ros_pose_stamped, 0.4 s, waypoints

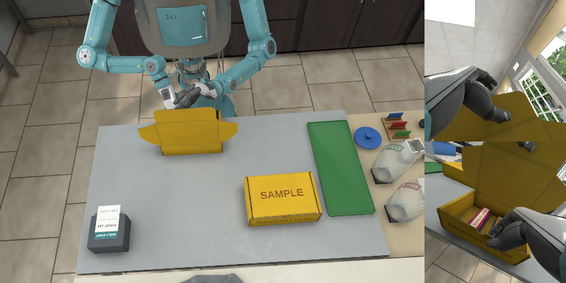R 448 -23 852, 0 38 -93, 100 -1 0, 4, tips 15 36 125, 21 55 126, 4 56 125. L 587 -6 1071, 61 -76 -22, -33 0 -94, 68, tips 15 -6 125, 21 -89 125, 4 -88 126. Base. Camera 1286 115 1950, -54 -2 -84, 4 100 -5
right_pose: {position: {x: 0.4481, y: -0.0226, z: 0.8515}, orientation: {x: -0.697, y: -0.691, z: -0.136, w: 0.134}}
right_gripper: {position: 0.0043}
right_thumb: {thumb_x: 0.0151, thumb_y: 0.0364, thumb_z: 0.1250}
right_index: {index_x: 0.0209, index_y: 0.0549, index_z: 0.1259}
right_middle: {middle_x: 0.0041, middle_y: 0.0565, middle_z: 0.1254}
left_pose: {position: {x: 0.5868, y: -0.0064, z: 1.0707}, orientation: {x: -0.352, y: 0.696, z: -0.612, w: 0.131}}
left_gripper: {position: 0.0677}
left_thumb: {thumb_x: 0.0146, thumb_y: -0.0056, thumb_z: 0.1246}
left_index: {index_x: 0.0215, index_y: -0.0885, index_z: 0.1253}
left_middle: {middle_x: 0.0038, middle_y: -0.0881, middle_z: 0.1255}
base: {forward: 0.0000, left: 0.0000, turn_left: 0.000}

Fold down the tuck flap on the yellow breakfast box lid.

right_pose: {position: {x: 0.4488, y: -0.0227, z: 0.8488}, orientation: {x: -0.698, y: -0.690, z: -0.136, w: 0.134}}
right_gripper: {position: 0.0000}
right_thumb: {thumb_x: 0.0172, thumb_y: 0.0600, thumb_z: 0.1163}
right_index: {index_x: 0.0200, index_y: 0.0376, index_z: 0.1193}
right_middle: {middle_x: 0.0041, middle_y: 0.0484, middle_z: 0.1225}
left_pose: {position: {x: 0.6021, y: -0.0085, z: 1.0569}, orientation: {x: -0.377, y: 0.702, z: -0.596, w: 0.099}}
left_gripper: {position: 0.0679}
left_thumb: {thumb_x: 0.0146, thumb_y: -0.0054, thumb_z: 0.1245}
left_index: {index_x: 0.0214, index_y: -0.0887, index_z: 0.1253}
left_middle: {middle_x: 0.0038, middle_y: -0.0882, middle_z: 0.1255}
base: {forward: 0.0000, left: -0.0001, turn_left: 0.000}
